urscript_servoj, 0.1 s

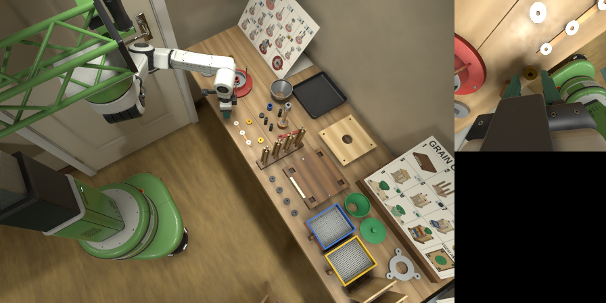R joints -73 59 105 109 -56 -88 -11, 679 48 54, 0 0 -100, -51 -86 0, 42. Torso joints 513. Base. Camera 398 -536 1203, 15 34 -93, 86 -50 -4
servoj([-1.2788, 1.0277, 1.8379, 1.9088, -0.9746, -1.5328, -0.1838])
rq_move(141)
set_torso([0.513])
set_base([0.000, 0.000, 0.0000])

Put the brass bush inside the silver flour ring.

servoj([-1.2823, 1.0244, 1.8442, 1.9049, -0.9692, -1.5271, -0.1810])
set_base([0.000, 0.000, 0.0001])
